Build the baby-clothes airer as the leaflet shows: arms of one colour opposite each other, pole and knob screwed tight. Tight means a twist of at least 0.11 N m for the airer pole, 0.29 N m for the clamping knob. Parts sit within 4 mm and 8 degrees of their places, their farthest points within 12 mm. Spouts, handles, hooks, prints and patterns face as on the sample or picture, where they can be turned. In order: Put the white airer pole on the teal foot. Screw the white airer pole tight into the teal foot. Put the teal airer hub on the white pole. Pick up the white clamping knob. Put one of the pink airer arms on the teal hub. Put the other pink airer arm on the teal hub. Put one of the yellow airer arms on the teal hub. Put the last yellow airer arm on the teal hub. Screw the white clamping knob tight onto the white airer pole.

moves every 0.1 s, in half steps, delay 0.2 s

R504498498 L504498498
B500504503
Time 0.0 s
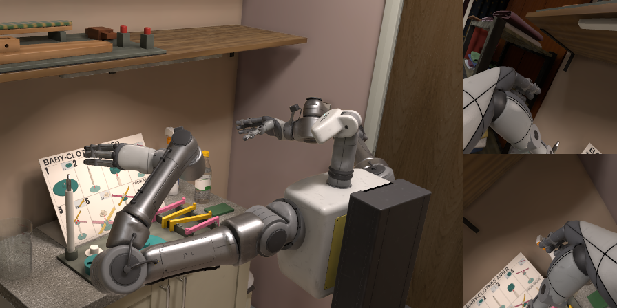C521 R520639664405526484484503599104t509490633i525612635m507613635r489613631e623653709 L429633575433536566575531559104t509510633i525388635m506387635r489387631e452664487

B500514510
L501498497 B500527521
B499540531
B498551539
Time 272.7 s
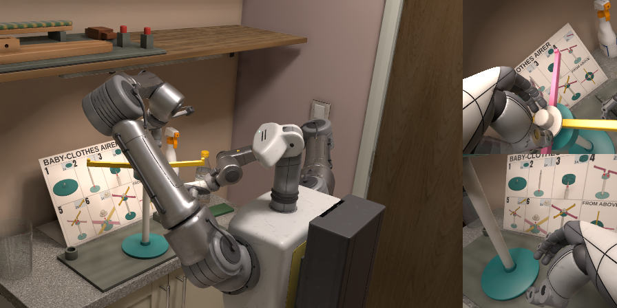C521 R470707634466575443414500551046t514520634i526581635m507582635r489544571e587643675 L448650618500600500570500428038t514476634i526422635m507422635r489456571e444582516

Lt501496500i500505500m500505500
Li500505500m500505500
Lt500497500i500505500m500505500
Lt501497500i500506500m500505500
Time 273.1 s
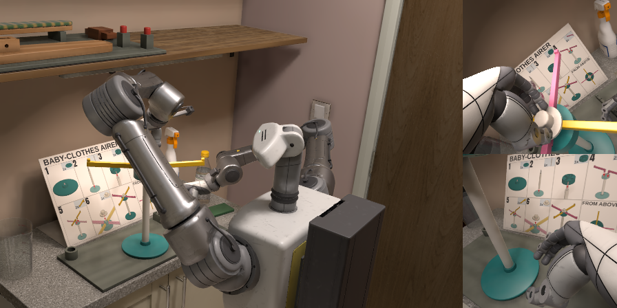C521 R470707634466575443414500551046t514520634i526581635m507582635r489544571e587643675 L448650618500600500570500428028t515472634i526428636m507428635r489456571e444582516

Lt500501500i500506500m500501500
L500500496t501492498i499504498m500504498
L502506495t502475492i497511496m499511495r500500497
L502512495t505461484i496517492m499518491
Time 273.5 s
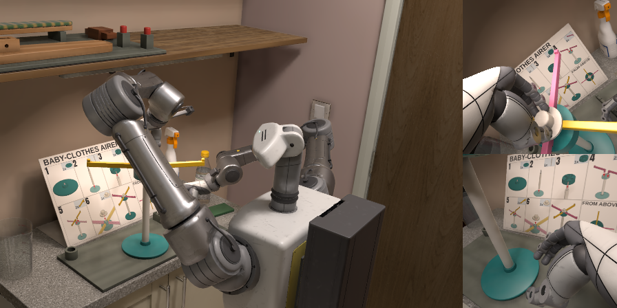C521 R470707634466575443414500551046t514520634i526581635m507582635r489544571e587643675 L447650618500600500570500429023t515472634i526433636m507432636r489456571e444582516

L500514496t504466487i497517494m499516493r500500497
L500520496500504500500t504463484i497519492m499518491r500500497
L501520497499508498500t505460481i497521491m499520490r500500497
L498520496497512499500t505460481r500500497
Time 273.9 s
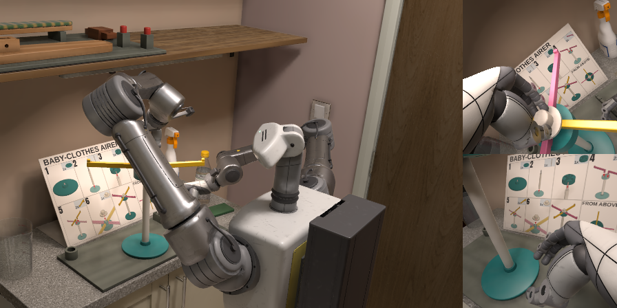C521 R470707634466575443414500551046t514520634i526581635m507582635r489544571e587643675 L448651618499600501570501428019t516468633i525433635m507433635r489456568e444582516

R499500498 L498520496497516499500t505461481r500499497
L501518497497520499500t505461481r500499497
L501518497499524498500t505461482r500499497
L499518498499526498500t505461482r500499497
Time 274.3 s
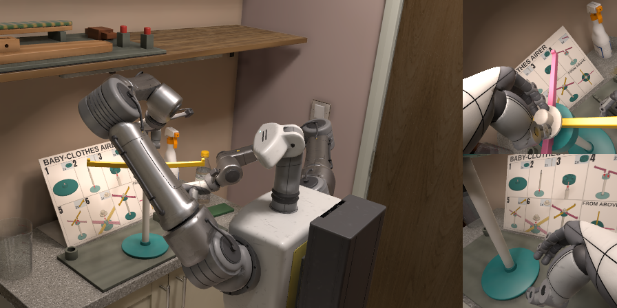C521 R470707634466575443414500551046t514520634i526581635m507582635r489544571e587643675 L448651618499600501563501422018t516467633i527434635m508433635r489456564e441584515

L500518496497526499500t505461482
L501518497497526499500t505460482r500499498
L501518497499522498500t505460481m498519491r500499499
L501518497499516498500t505460481
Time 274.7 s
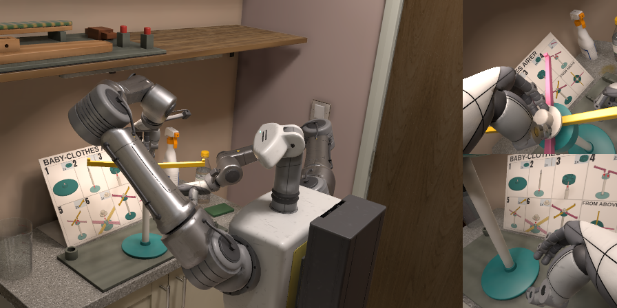C521 R470707634466575443414500551046t514520634i526581635m507582635r489544571e587643675 L447651618499600501552501415018t516468633i527434635m508433634r489455561e437587513

L503518496497510499500t505460481i496521492
Lt505460481
Lt505460481
Lt505460481
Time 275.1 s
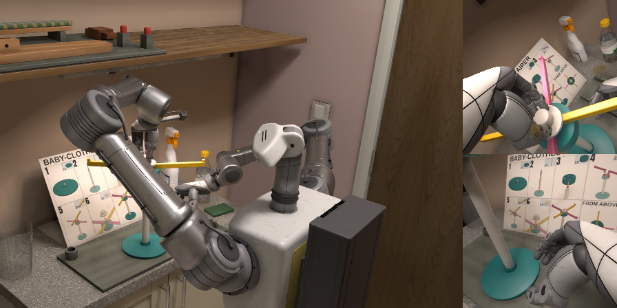C521 R470707634466575443414500551046t514520634i526581635m507582635r489544571e587643675 L447651618499600501543501410018t516468633i526433635m508434634r489454560e434590512

Lt505460481
Lt505460481
Lt505460481
Lt505460481
Lt505460481
Lt505460481
Lt505460481
Lt505460481
Lt505460481
Lt505460481
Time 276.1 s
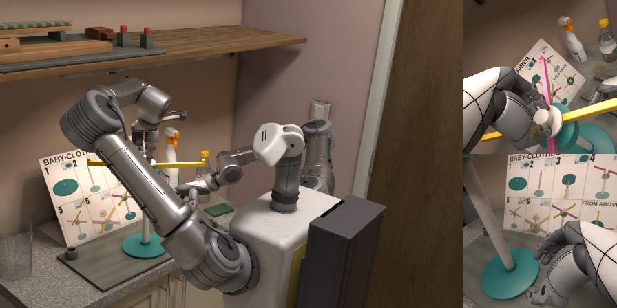C521 R470707634466575443414500551046t514520634i526581635m507582635r489544571e587643675 L447651618499600501543501410018t516468633i527433635m508434634r489454560e434590512

Lt505460481
Lt505460481
Lt505460481
Lt505460481
Lt505460481
Lt505460481
Lt505460481
Lt505460481
Lt505460481
Lt505460481
Lt505460481
Lt505460481
Lt505460481
Lt505460481
Lt505460481
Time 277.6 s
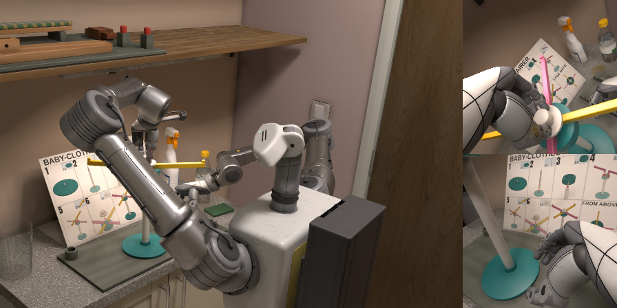C521 R470707634466575443414500551046t514520634i526581635m507582635r489544571e587643675 L447651618499600501543501410018t516468633i527433635m508434634r489454560e434590511

Lt505460481
Lt505460481
Lt505460481
Lt505460481
Lt505460481
Lt505460481
Lt505460481
Lt505460481
Lt505460481
Lt505460481
Lt505460481
Lt505460481
Lt505460481
Lt505460481
Lt505460481
Lt505460481
Lt505460481
Lt505460481
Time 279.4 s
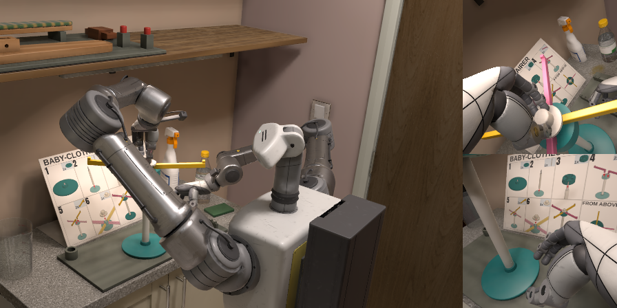C521 R470707634466575443414500551046t514520634i526581635m507582635r489544571e587643675 L447651618499600501542501409018t516468633i527433635m508434634r489454560e434590511

Lt505460481
Lt505460481
Lt505460481
L504516498t502474491i497513496m498512495
L504512498497498499500t500495499i499502499m500502499
L503506496t500501500i500499500m500499500
L501500497498496501500
L503496496500496500500t500500499i500499500m501499500
L503492496500496500500t500500499i500499500m501499500
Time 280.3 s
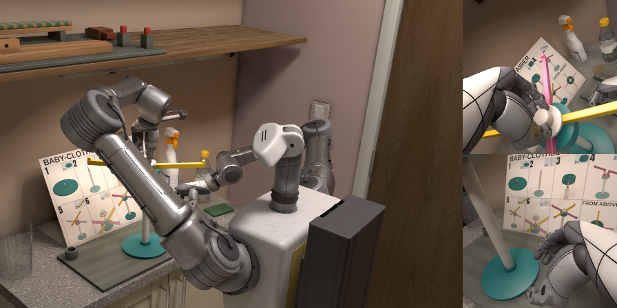C521 R470707634466575443414500551046t514520634i526581635m507582635r489544571e587643675 L447651618500600500544500410022t515470633i527432635m507432634r489454560e434589512

R505496496 L503490496t500503500i500496500m501496500e506494504
R513492498 L503490496500498500500t499506500i500492500m500491500r500502504
R524488499502498499500 L502486495t498509501i499489501m499487501r500501506
R537484502504498498500 L502476495t498510501i499488500m499487501r500501506
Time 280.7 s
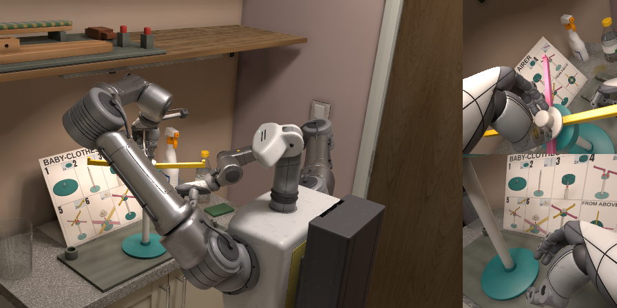C521 R470707634466575443414500551046t514520634i526581635m507582635r489544571e587643675 L448650618500600500546500411026t515472633i527429635m508430634r489454560e435588512

R546478504504498498500 L504466485503502496500t498510501i499488500m499489501r500501506
R556470502505498497500 L515464462506504490500t498510500i499489500m499490500r500501505
R561462502505498497500 L528468438509506482500t498510500i500490500m499491500r500501504
R560456500505498497500 L536476418511506477500
